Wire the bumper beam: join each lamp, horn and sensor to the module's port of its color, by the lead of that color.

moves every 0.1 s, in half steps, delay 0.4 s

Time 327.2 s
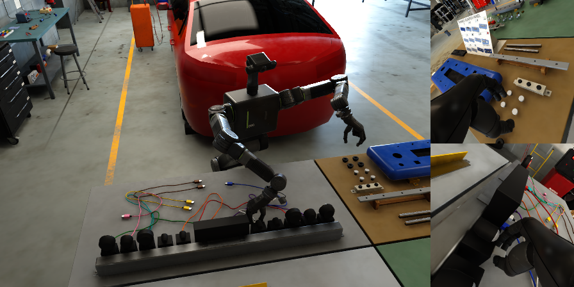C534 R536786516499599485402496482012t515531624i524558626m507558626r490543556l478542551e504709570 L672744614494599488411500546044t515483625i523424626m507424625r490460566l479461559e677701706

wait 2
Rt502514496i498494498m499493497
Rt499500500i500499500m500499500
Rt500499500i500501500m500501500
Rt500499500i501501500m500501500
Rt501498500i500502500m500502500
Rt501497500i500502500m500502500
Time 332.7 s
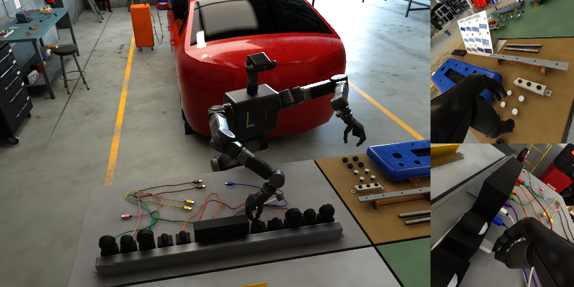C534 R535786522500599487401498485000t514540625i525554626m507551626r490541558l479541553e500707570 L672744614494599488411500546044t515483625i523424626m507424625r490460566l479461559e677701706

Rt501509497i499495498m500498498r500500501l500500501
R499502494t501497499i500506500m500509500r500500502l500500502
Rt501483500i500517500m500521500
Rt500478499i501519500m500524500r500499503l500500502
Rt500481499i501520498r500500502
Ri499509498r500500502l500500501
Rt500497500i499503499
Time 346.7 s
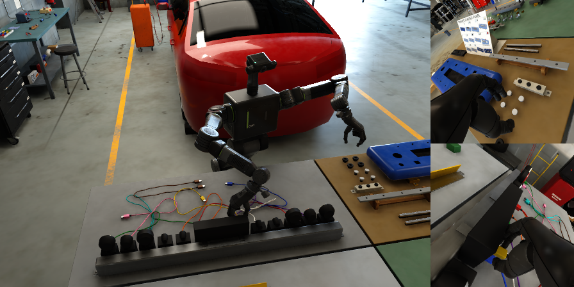C534 R517774512500599486403497477025t515527624i523566626m506567626r490541563l478540556e482706571 L672744613494599488411500546044t515483625i523424626m507424625r490460566l479461559e677701706

R495498527501506498500
R495498537501508498500
R495498537500508497500l501499501
R496498533500508497500
R496498523
R498498512500502500500
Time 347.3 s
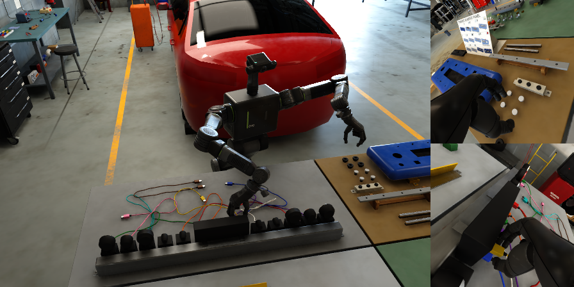C534 R517774515500599486402498479024t515528624i524566626m506567626r490540566l478540559e481706572 L672744613494599488411500546044t515483625i523424626m507424625r490460566l479461559e677701706

R497498503
hold
hold
R497500500t500505500i500494500m500494500
R494500501
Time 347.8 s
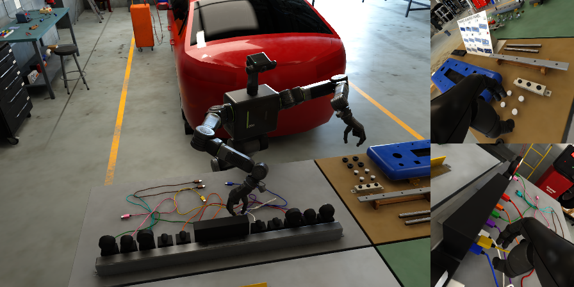C534 R516774522501599486401499484024t515528624i524566626m506567626r490540566l479539560e477705572 L672744613494599488411500546044t515483625i523424626m507424625r490460566l479461559e677701706

R493500499t500505500i500494500m500494500
R493500499t500504500i500494500m500494500
R494500498t500504500i500494500m500494500
R494502498t500504500i500494500m500494500
Rt500505500i500493499m500494499
Rt500505500i500493499m500494499
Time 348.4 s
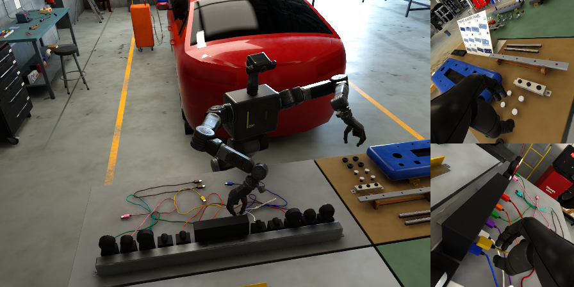C534 R515775522501599486401499484014t515532624i524561626m506561626r490540566l479539560e477705572 L672744613494599488411500546044t515483625i523424626m507424625r490460566l479461559e677701706

Rt500505500i500496500m500494500
R498498499t500507499i499499499m500494499
R501498496t500510497i498494498m499495498
R504498493t502526490i496486495m498488493r500500497l500501498
R507498488500500500500t505538481i494479491m498482488l501500497
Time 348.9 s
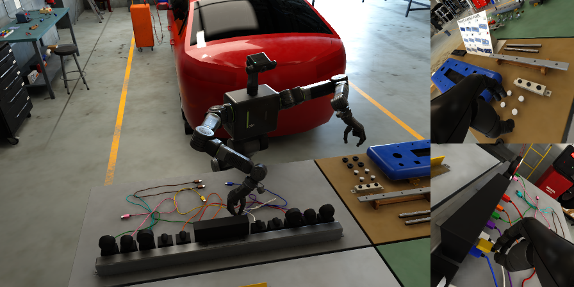C534 R515775521501599486401499484002t515537625i524553626m507553626r490540566l479539560e477706572 L672744613494599488411500546044t515483625i523424626m507424625r490460566l479461559e677701706

R510498482t506541478i494478490m498481488r500500497
R511496478t506536483i495482492m500485491r500500497l501500497
R512496473t505530486i495485493m499488492r500500497
R510496472t504525490i497488495m499490494r500500497l500500498
R509500476t502520493i496490496m499492496r500501498l500501498
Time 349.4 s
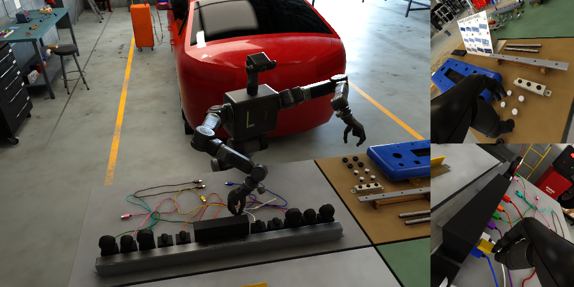C534 R515775520501599487401499485000t514538625i524551626m505550626r490540564l479539558e478706572 L672744614494599488411500546044t515483625i523424626m507424625r490460566l479461559e677701706

R511500478t501515496i496494498m499494498l500501499
R508502484t502512496i497494498m500496498r500501500l500501501
R504504493r500500502l500500502
R503504500
R503504500
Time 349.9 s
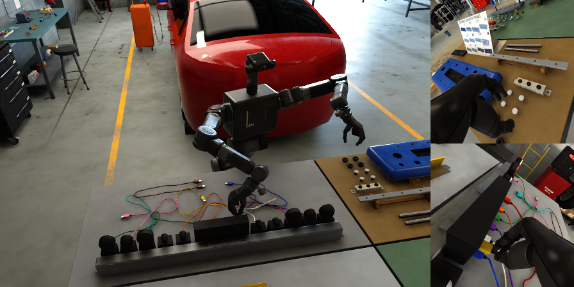C534 R515774519500599488401498485000t513538625i524550626m506549625r490540560l479540554e481706572 L671743614494599488411500546044t515483625i523424626m507424625r490460566l479461559e677701706

Rl500500501
hold
hold
Rt502510497i499496498m500499499r500500501 L485502496500492500500t500503500i500497500m500497500
Rt502498499i501510502m500511501r500500502l500500501 L468508492500484500500
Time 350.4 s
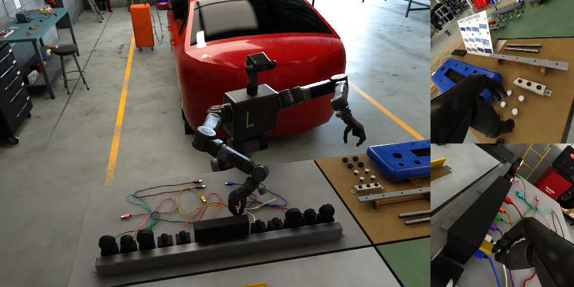C534 R515774519500599487401498485000t513537625i524551626m507549625r490541562l479540556e479706572 L672744614494599488411500546044t515483625i523424626m507424625r490460566l479461559e677701706

Rt502484500i501519501m500523501l501499503 L442514486500472500500
R502504494t501479499i501523500m500525500r500500502 L420520481500460500500
R500502497t501481500i501522497m500518500r500500502l500500502 L401524475501450498500e473434369
R497496500t500491499i499513497l500500501 L394526474501446498500e458434353
R495480509i498505499 L390524476500444500500
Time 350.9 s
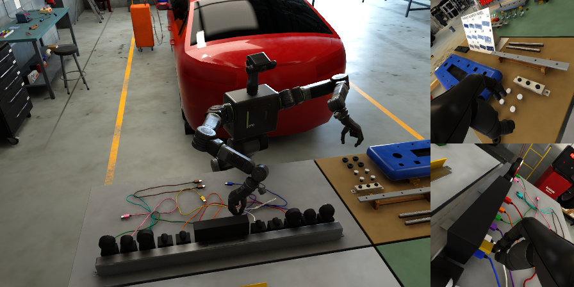C534 R516774519501599486401499485001t514538625i524553627m507554625r490541563l478540557e479706572 L667745613495599487408500539049t515485625i523421626m507421625r490460566l479461559e677699703

R493464521 L392524480499444502500
R492446535500494500500i500499501e471466513 L392526480499444502500e416472363
R489438545500486500500e458460520 L393526479500444500500e404472374
R485440547500472500500i500499500 L394524477500444500500e400488386
R481452542500458500500 L394526477500446500500e396492403
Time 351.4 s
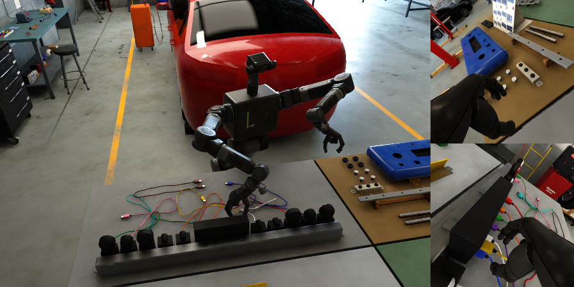C534 R516773519501599486401499484045t515517624i524578625m507576626r490541566l479539560e479705572 L642752607501599487400501494050t515486625i523421626m507421625r490460566l479461559e669685671

R480460533502448501500 L394526477499446502500e398502416
R480462527502444501500 L395524476499446502500e406518425
R481462526500442500500 L401526478499448502500e420532436
R481464526500442500500 L412524481499454502500e427536447
R483464527500442500500 L433516486499464502500
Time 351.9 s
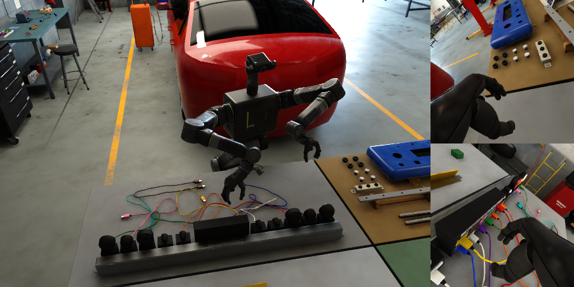C534 R512759529504599487408499461044t515517624i524576625m507576626r490541566l479539560e466697578 L614759601508599489415501447050t515486625i523421626m507421625r490460566l479461559e644681640

R483464527500444500500 L458510494499476502500
R484464526500446500500 L483504499
R485468524500448500500 L496500502
R488476518500460500500
R493484512500474500500
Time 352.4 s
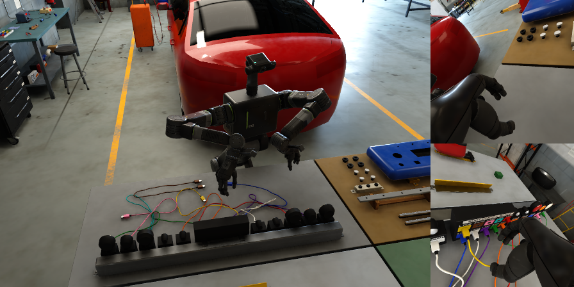C534 R507750535510599491439499421044t515517624i523576625m507576626r490541566l479539560e447697589 L592765595512599493443501418050t515486625i523421626m507421625r490460566l479461559e623687624

R498490506 L502498501500500500500
hold
R502498501500500500500
hold
hold
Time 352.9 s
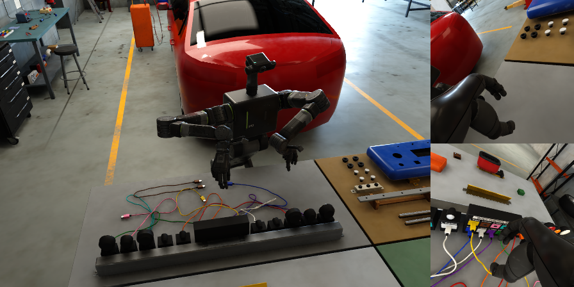C534 R504744540512599494471498404044t515517624i523576625m507576626r490541566l479539560e434703599 L590766595511599493445500416050t515486625i523421626m507421625r490460566l479461559e622688623

hold
hold
R505498504 L505500504
L506500505
hold
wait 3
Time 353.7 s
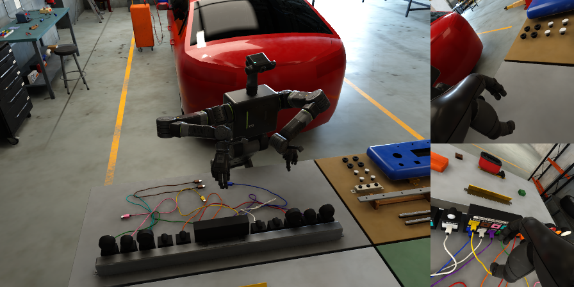C534 R504744540513599495471499404044t515517624i523576625m507576626r490541566l479539560e433704600 L590766595512599493446500416050t515486625i523421626m507421625r490460566l479461559e622688623

B500495495
B500486487
B499477478
B498469471
B498461464
B497454458
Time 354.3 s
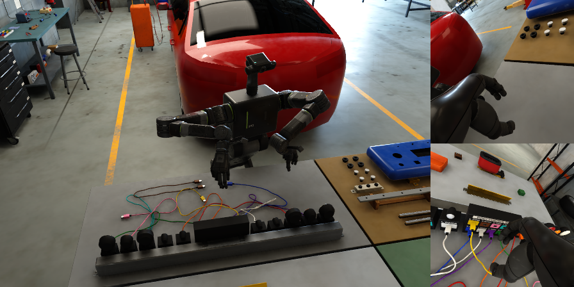C534 R502744540512599494470498405044t515517624i523576625m507576626r490541566l479539560e432704600 L589766595511599493445500417050t515486625i523421626m507421625r490460566l479461559e621688623

B497450453
B496446449
B496444447
B496444447
B496444448
